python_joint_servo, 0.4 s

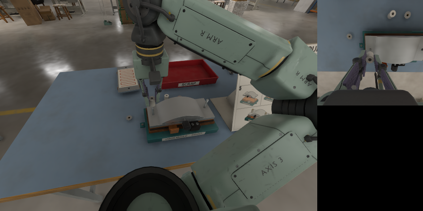R joints 78 110 -51 123 -50 107 -121, 520 -42 1007, 0 1 -100, 0 -100 -1, 20. Torso joints 557. Base. Head -10 48. Camera 234 -14 1285, 66 -12 -74, -17 -98 0
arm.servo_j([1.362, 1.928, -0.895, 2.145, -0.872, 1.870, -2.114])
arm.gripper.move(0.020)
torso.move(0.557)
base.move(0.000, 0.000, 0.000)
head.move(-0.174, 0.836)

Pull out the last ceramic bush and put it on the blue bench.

arm.servo_j([1.244, 2.038, -0.920, 2.154, -0.810, 1.769, -1.985])
arm.gripper.move(0.010)
